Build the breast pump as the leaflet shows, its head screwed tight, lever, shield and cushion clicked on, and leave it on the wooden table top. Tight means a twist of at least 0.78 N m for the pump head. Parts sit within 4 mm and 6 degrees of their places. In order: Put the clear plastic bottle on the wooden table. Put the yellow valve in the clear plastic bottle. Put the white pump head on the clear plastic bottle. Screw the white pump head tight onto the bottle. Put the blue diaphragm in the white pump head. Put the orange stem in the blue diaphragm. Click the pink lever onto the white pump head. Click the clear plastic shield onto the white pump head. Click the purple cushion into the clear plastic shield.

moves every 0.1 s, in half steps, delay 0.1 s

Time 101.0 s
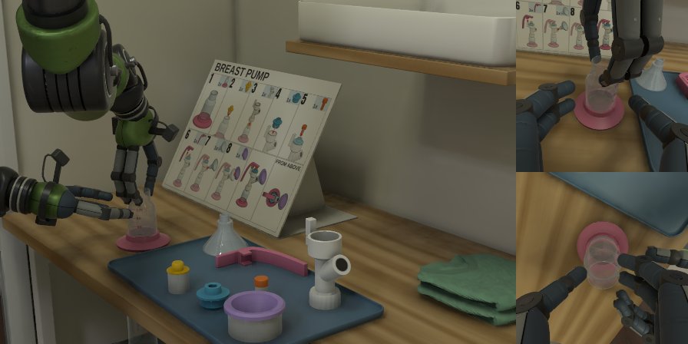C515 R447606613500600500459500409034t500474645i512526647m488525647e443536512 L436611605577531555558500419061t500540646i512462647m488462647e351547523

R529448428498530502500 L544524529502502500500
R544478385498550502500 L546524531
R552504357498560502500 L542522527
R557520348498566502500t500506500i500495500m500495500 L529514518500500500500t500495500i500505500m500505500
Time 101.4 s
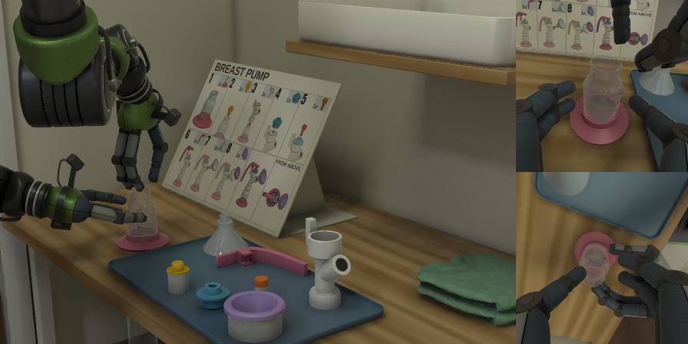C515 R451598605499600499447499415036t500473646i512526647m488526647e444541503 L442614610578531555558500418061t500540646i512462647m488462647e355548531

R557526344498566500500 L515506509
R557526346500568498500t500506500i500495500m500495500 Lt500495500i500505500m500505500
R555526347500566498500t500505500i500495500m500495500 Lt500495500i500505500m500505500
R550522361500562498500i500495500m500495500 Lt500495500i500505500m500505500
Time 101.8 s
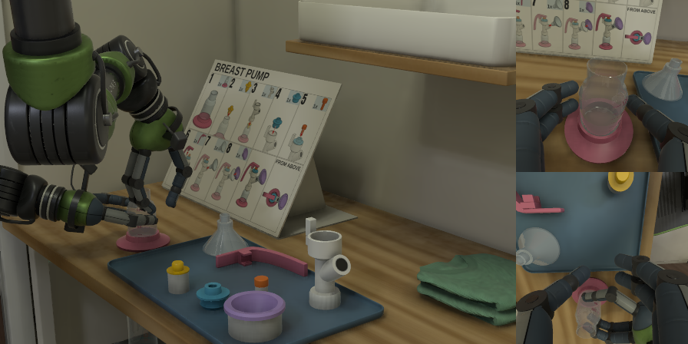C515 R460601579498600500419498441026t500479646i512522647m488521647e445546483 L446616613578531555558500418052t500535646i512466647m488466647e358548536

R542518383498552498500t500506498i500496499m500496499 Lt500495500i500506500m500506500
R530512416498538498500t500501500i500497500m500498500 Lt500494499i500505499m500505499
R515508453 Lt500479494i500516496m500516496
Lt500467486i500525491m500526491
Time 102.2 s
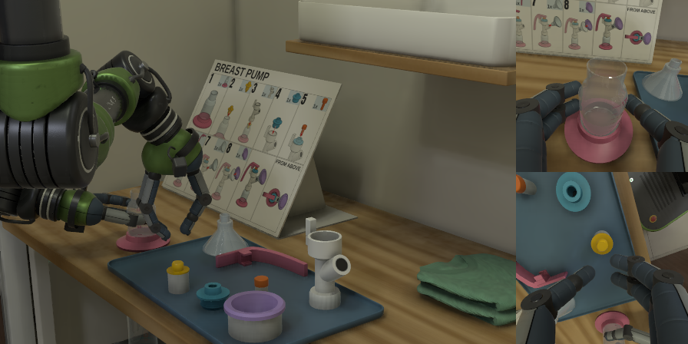C515 R468604559499600501405499470016t500484645i512517646m488517646e444548467 L446616612578531555558500418047t500533646i512469647m488469647e358548536

R500500496500502498500 Lt500463484i500529490m500529490
Lt500464484i500530490m500530490
Li500531489m500531489
hold
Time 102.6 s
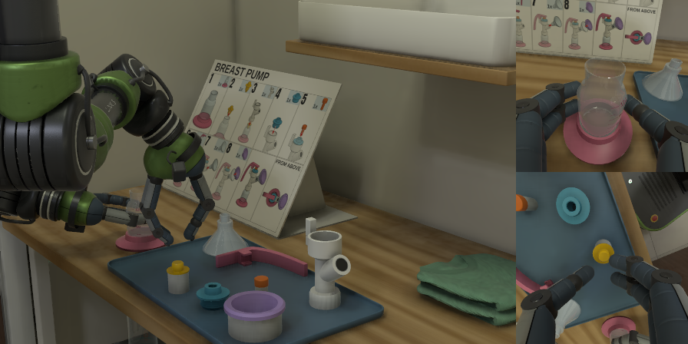C515 R469605557500600500404500473017t500482646i512516647m488517647e444548466 L446616613578531555558500418043t500530644i512469647m488469647e358548536

hold
R500512498
R498526498
R498542498
R498548498
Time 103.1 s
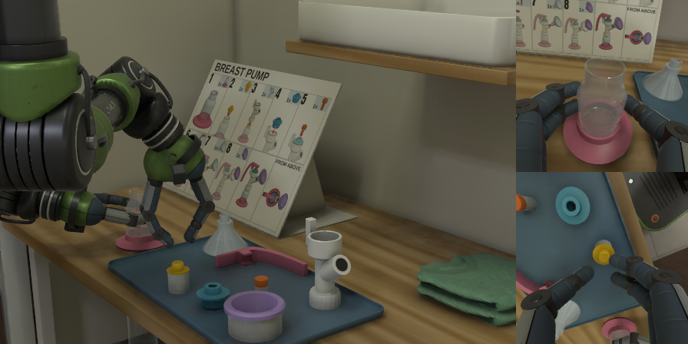C515 R469607557500600500404500473017t500482646i512516647m488517647e444548466 L446616612578531555558500418043t500530644i512469647m488469647e358548536

R498546498
R498536498
R498522498500500500500
hold
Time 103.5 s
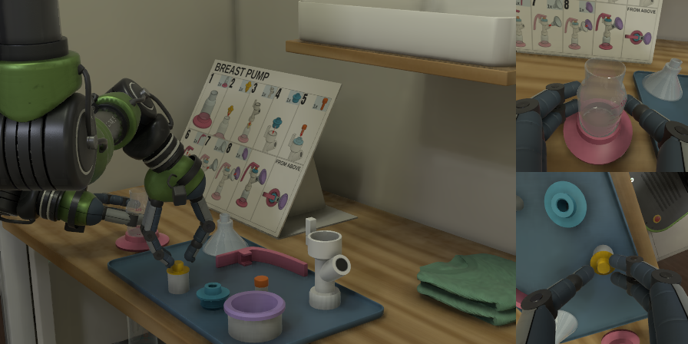C515 R469614557500600500404500473017t500482646i512516647m488517647e444548466 L446616612578531555558500418043t500530644i512469647m488469647e358548536

hold
Rt500505500i500495500m500496500
Rm500495500
Rt500506500i500494500m500495500
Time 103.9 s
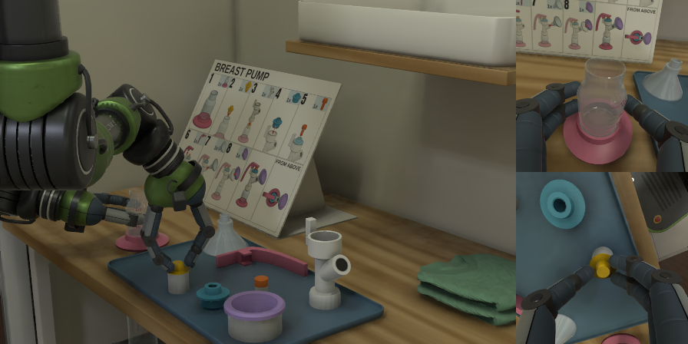C515 R469616556500600500404500473015t500483646i512516647m488516647e444548467 L446616612578531555558500418043t500530644i512469647m488469647e358548536

Rt500501500i500494500m500494500
Rt500503499i500497499m500498499
Rt500507497i500496498m500496498
Rt500510496i500495497m500496497
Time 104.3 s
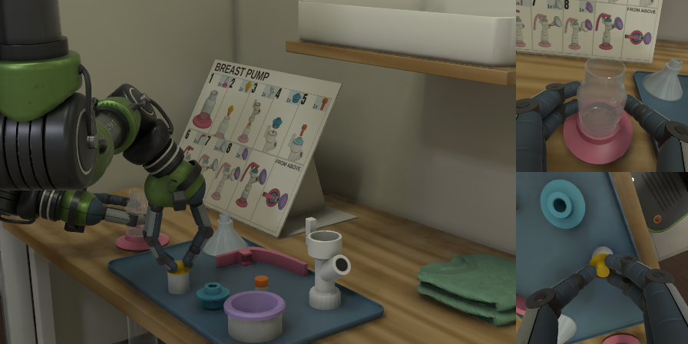C515 R469616556500600500404500473009t500485646i512512647m488513647e444548467 L446616612578531555558500418043t500530644i512469647m488469647e358548536

Rt500509496
Rt500509497i500493498m500493498
Rt500508497
Ri500493497
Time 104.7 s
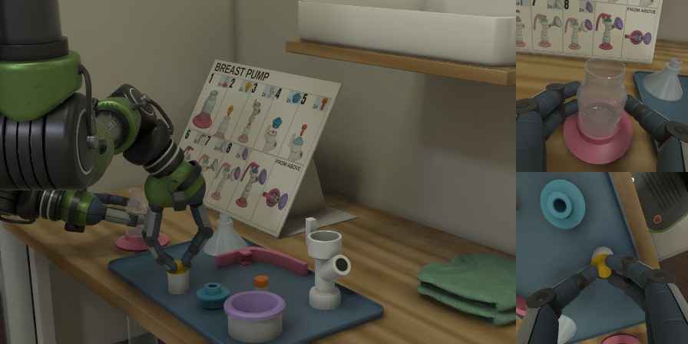C515 R469616556500600500404500473007t500488645i512512647m488513647e444548467 L446616613578531555558500418043t500530644i512469647m488469647e358548536

hold
hold
R500480498 L500502498
R500460498 L500504498
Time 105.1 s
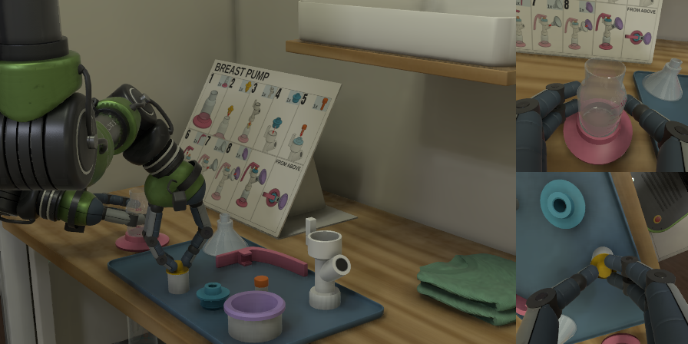C515 R469616556500600500404500473007t500488645i512511646m488513647e444548467 L446616612578531555558500418043t500530644i512469647m488469647e358548536

R498440498 L500506498
R498434502 L498508498
R491424521500492500500 L500512498
R485418547498480500500 L498514498
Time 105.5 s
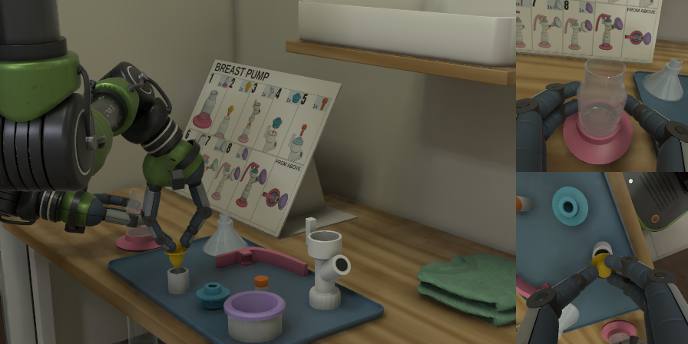C515 R468606557500600500404500473007t500488645i512511646m488513647e444548466 L446617613578530555558501418043t500530644i512469647m488469647e358548537

R470428586498462502500 L498516498
R460448618498448502500
R452466639500440502500 L498516498
R450472645500438500500
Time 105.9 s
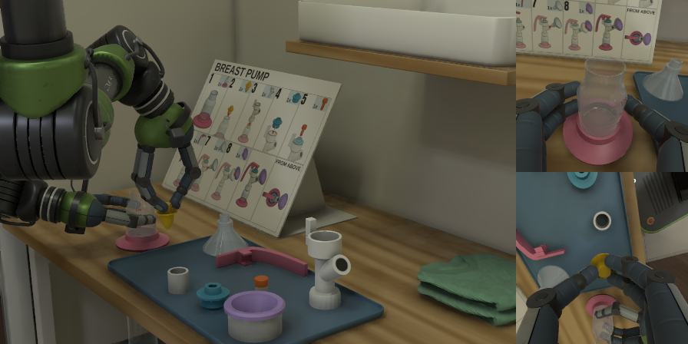C515 R463595571499600499412499453007t500488645i512511646m488513647e445547475 L446617613578529555558501418043t500530644i512469647m488469647e358548537

R448472647500436500500
R448472647502436500500
R446472645502438500500
R449478637502442500500
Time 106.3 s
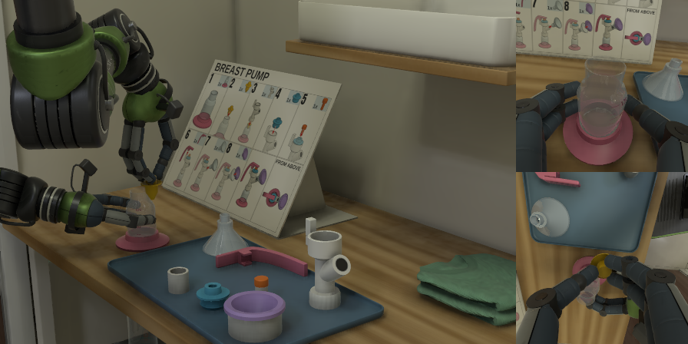C515 R454591595500600498435499424007t500488645i512511646m488513647e444544495 L446617613578529555558501418043t500530644i512469646m488469646e358548537

R459500607502454500500
R471522574502468502500
R485528537
hold
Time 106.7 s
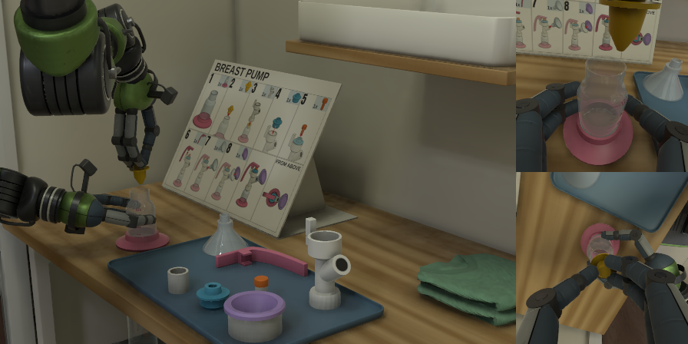C515 R448591613500600499456499410007t500488645i512511646m488513647e443537511 L446617613578529555558501418043t500530644i512470646m488470646e358548537

R500506502502498500500
R502500500
hold
R502500500502500500500
hold
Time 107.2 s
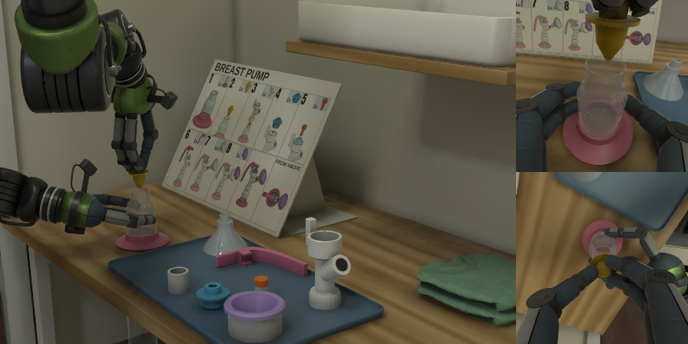C515 R447592614500600499458499409007t500488645i512511646m488513647e443536512 L446617613578529555558501418043t500530644i512470646m488470646e358548537

hold
R500500500
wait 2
R500500502
hold
R502502502
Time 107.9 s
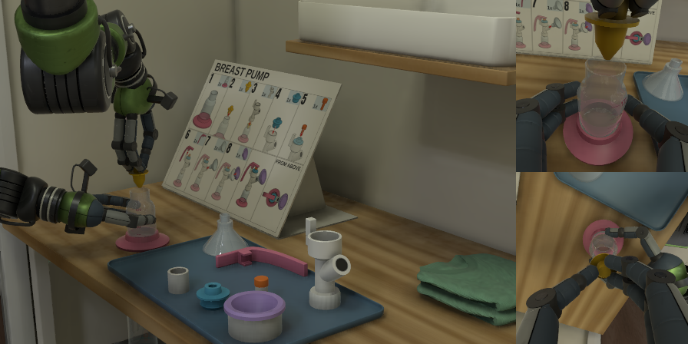C515 R447592614500600500458500409007t500488645i512511646m488513647e443537512 L446617613578529555558501418043t500530644i512470646m488470646e358548537

hold
hold
hold
R500506500
R500512500i500494498m500492497
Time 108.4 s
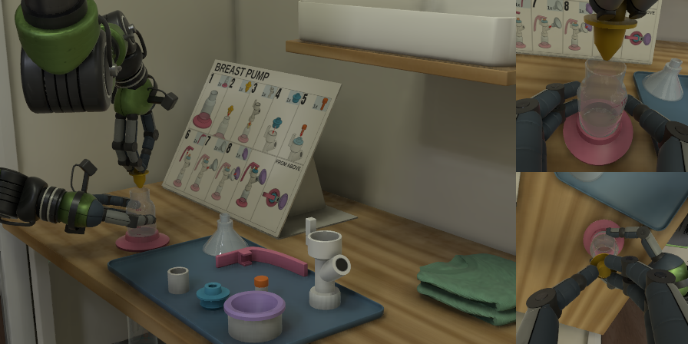C515 R447593614500600500458500409007t500488645i512511646m488513647e443537512 L446617613578529555558501418043t500530644i512470646m488470646e358548537

R500522498
R500528498
R500530498
R500528500
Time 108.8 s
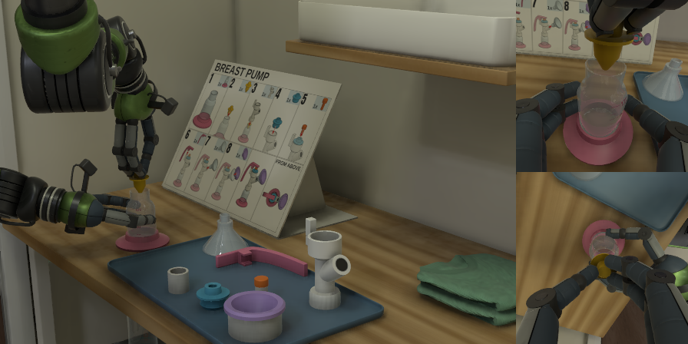C515 R447596614500600500458500409007t500488645i512512647m488512647e443537512 L446617613578529555558501418043t500530644i512470646m488470646e358548537

R500524500
R500520502
hold
R502506500
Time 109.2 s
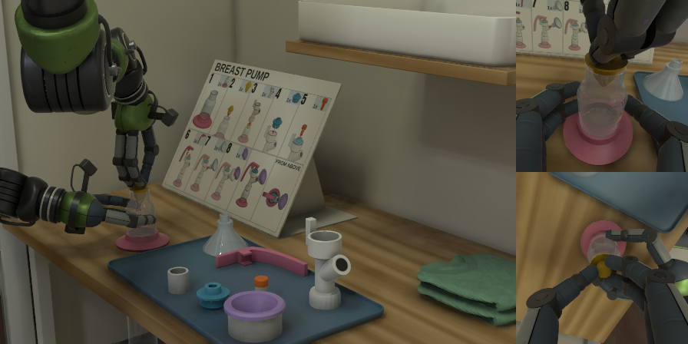C515 R447600614500600500458500409007t500488645i512512647m488512647e443536512 L446617613578529555558501418043t500530644i512470646m488470646e358548537

hold
hold
hold
Rt500506498i500496499m500494498
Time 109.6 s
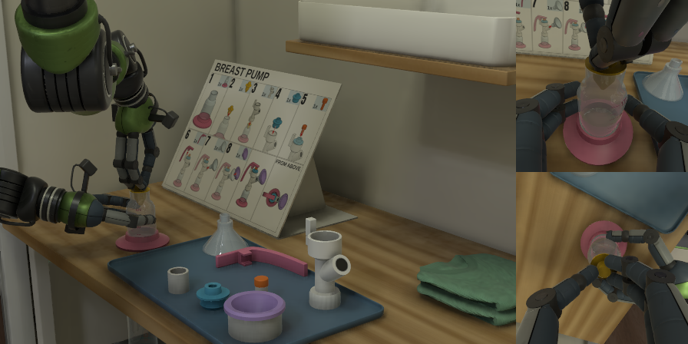C515 R447601614500600500458500409007t500487645i512512647m488512647e443536512 L446617613578529555558501418043t500530644i512470646m488470646e358548537

Rt500502499i500499499m500498499
Rt500499500i500501500m500501500
Rt500498500i500502500m500502500
Rt500498500i500503500m500503500
Rt500498500
R500496500
R504470498
R513444489500504500500t500496500i500504500m500503500
R547440461500512500500t500488500i500512500m500511500
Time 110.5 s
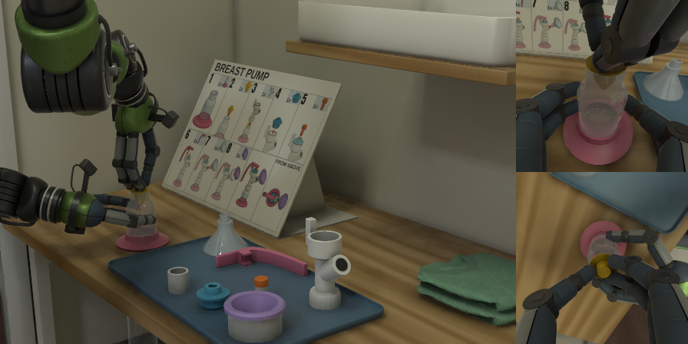C515 R447600614500600500458500409014t500484646i512515647m488516647e443537512 L446617613578529555558501418043t500530644i512470646m488470646e358548537

R583458430500520502500t500480500i500520500m500519500
R611482403498526502500t500481500i500519500m500519500
R624494394498530502500
R626500390498532500500
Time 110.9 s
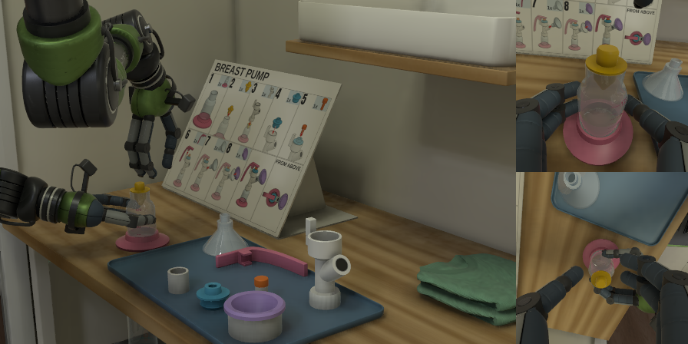C515 R458592605499600500450500414048t500467646i512532647m488532647e446541503 L446617613578529555558501418043t500530644i512470646m488470646e358548537

R624502390500532500500
R622504388500532500500
R622504388500532500500
R622502386498534500500
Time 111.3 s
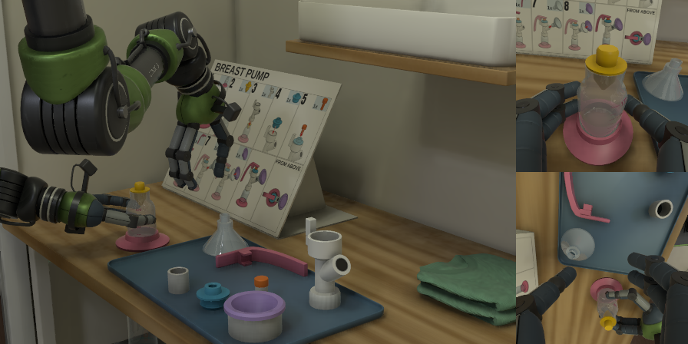C515 R479592586499600501435499424059t500461646i512537647m488538647e449545489 L446617613578529555558501418043t500530644i512470646m488470646e358548537

R620500386498534498500
R618500384498536498500
R616500382498536498500
R612502383498536498500
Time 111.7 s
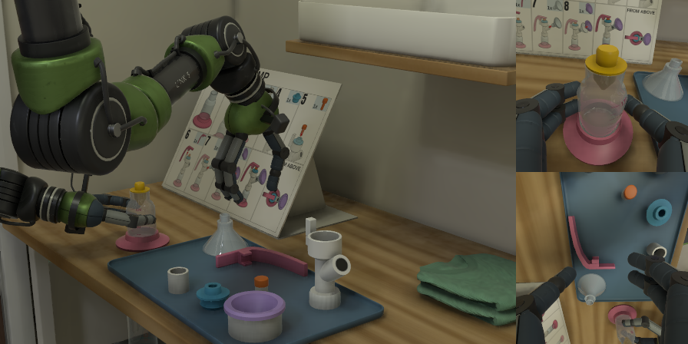C515 R500592567498600501421499439059t500461646i512537647m488538647e450547479 L446617613578529555558501418043t500530644i512470646m488470646e358548537

R606502385496534498500
R591502400496530498500
R572502421498524498500
R545500453498516498500
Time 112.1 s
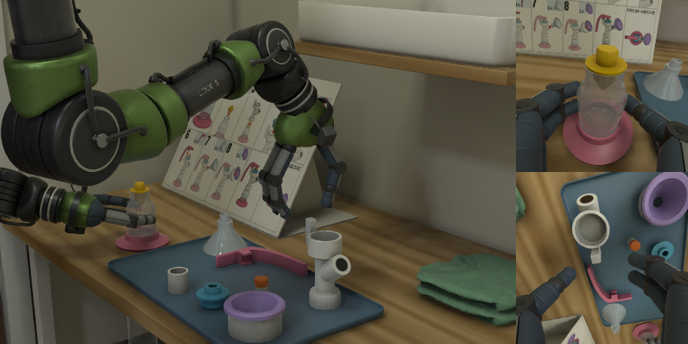C515 R518592548499600500410499456059t500461646i512537647m488538647e449547474 L446617613578529555558501418043t500530644i512470646m488470646e358548537

hold
R506500494
hold
hold
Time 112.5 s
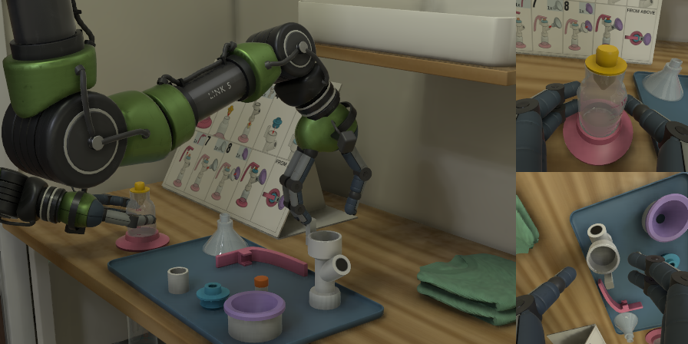C515 R524592541500600500407500462059t500461646i512537647m488538647e449547473 L446617613578529555558501418043t500530644i512470646m488470646e358548537

R498514502
R498530504
R498546504
R498552504502500498500
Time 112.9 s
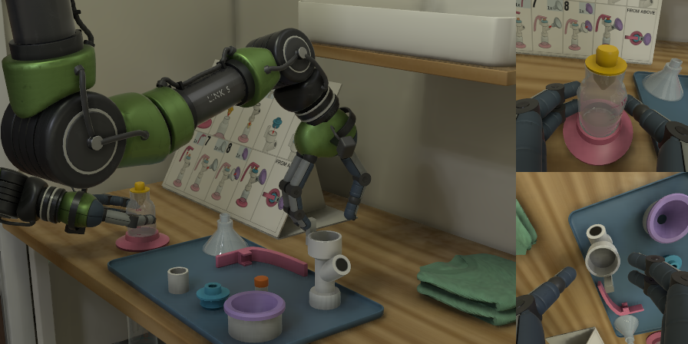C515 R523595542500600499408500462059t500461646i512537647m488538647e449547473 L446617613578529555558501418043t500530644i512470646m488470646e358548537

R498550502
R498542500
hold
R500512500
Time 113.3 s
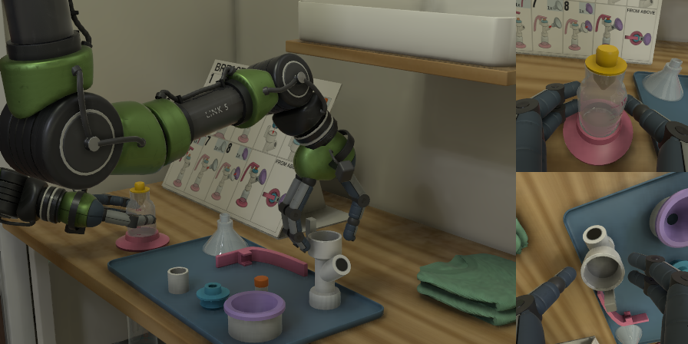C515 R523603542500600500408500462059t500461646i512537647m488538647e448547472 L446617613578529555558501418043t500530644i512470646m488470646e358548537

hold
Rt500504500i500496500m500496500
Rt500505500i500495500m500495500
Rt500505500i500495500m500495500
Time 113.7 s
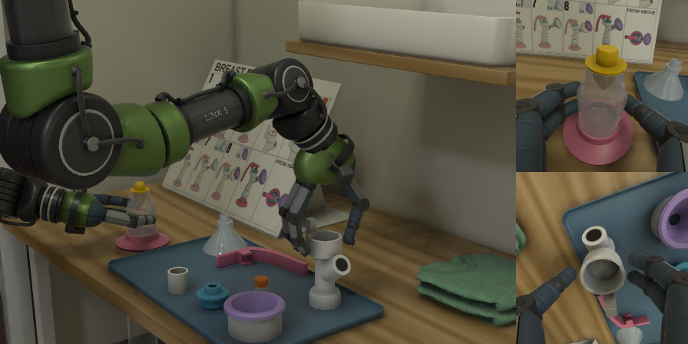C515 R523604542500600500407501462056t500463646i512536647m488536647e448547472 L446617613578529555558501418043t500530644i512470646m488470646e358548537

Rt500505500i500495500m500495500
Rt500505500i500495500m500495500
Rt500505500i500495500m500495500
Rt500506500i500495500m500494500
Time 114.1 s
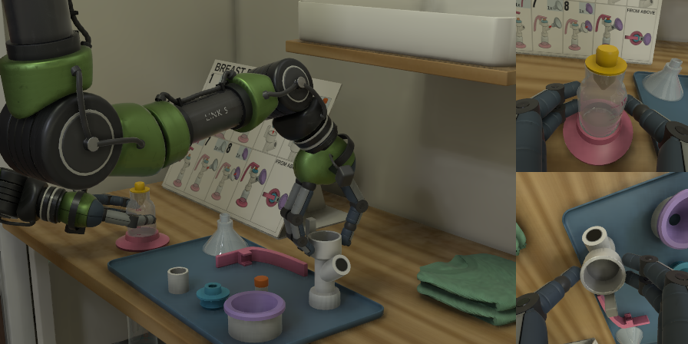C515 R523604542500600500407501462044t500469646i512530647m488531647e448547472 L446617613578529555558501418043t500530644i512470646m488470646e358548537

Rt500501500i500499500m500499500
Rt500508498i500494499m500494499
Rt500516495i500488497m500488497
Rt500521493i500484495m500484495
Rm500484495
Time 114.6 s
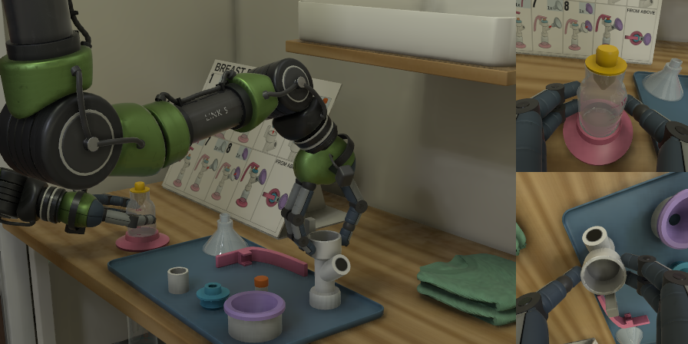C515 R523604542500600500408501462040t500471645i512529647m488529647e448547472 L446617613578529555558501418043t500530644i512470646m488470646e358548537

Ri500483495m500483495
hold
Ri500484496
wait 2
R500480502
R498460504
R489440513498498500500
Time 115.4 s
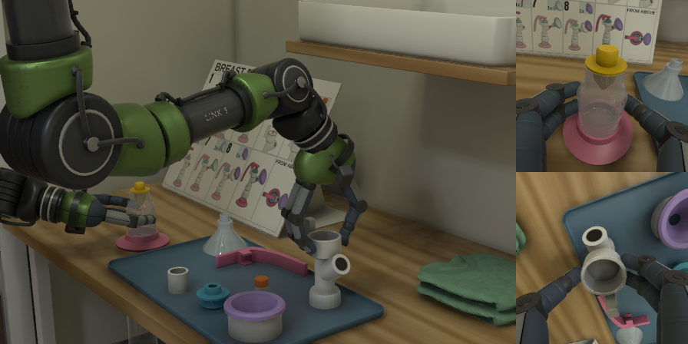C515 R523603542500600500407501462040t500472645i512529646m488529647e448547472 L446617613578529555558501418043t500530644i512470646m488470646e358548537

R476432526498496500500
R450436553498494502500
R426446579500492502500
R407458598500490502500
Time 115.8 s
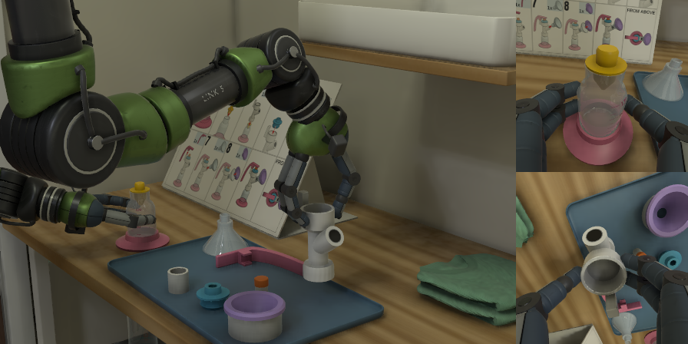C515 R520593545501600500408500460040t500472645i512529646m488529647e449547473 L446617613578529555558501418043t500530644i512470646m488470646e358548537

R399464605498488502500
R397466605498488502500
R395466605500490502500
R395466605500490502500
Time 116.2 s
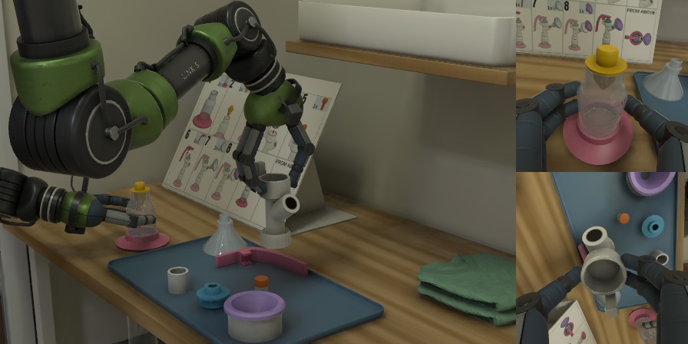C515 R504586562500600499411500455040t500472645i512528646m488529647e450547479 L446617613578529555558501418043t500530644i512470646m488470646e358548537

R393464603500490500500
R393462603500490500500
R391462601500492500500
R391464601500492500500
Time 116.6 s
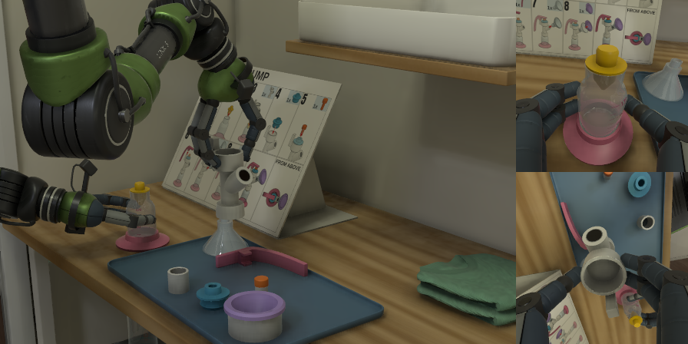C515 R486580579500600498414500450040t500472645i512528646m488529647e450545490 L446617613578529555558501418043t500530644i512470646m488470646e358548537

R391466599500492500500
R389472599500492500500
R387478599502492500500
R387488595502492502500
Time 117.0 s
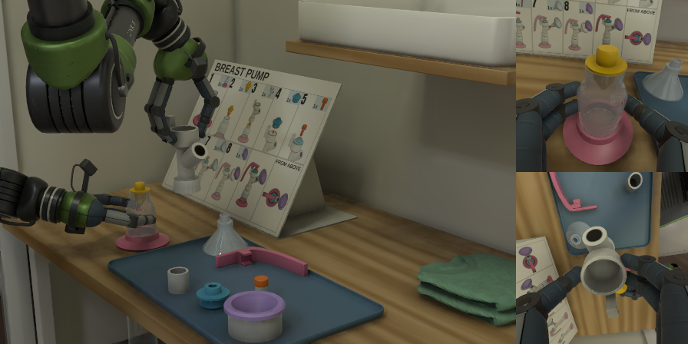C515 R467574596501600498416500446040t500472645i512528646m488529647e447540504 L446617613578529555558501418043t500530644i512470646m488470646e358548537

R394498589504492502500
R421522565
R451542541
R479540517
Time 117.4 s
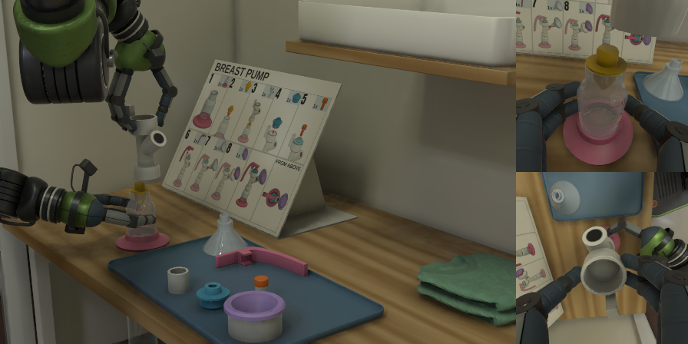C515 R449574611501600499418500442040t500472645i512528646m488529647e441534517 L446617613578529555558501418043t500530644i512470646m488470646e358548537

hold
hold
hold
hold
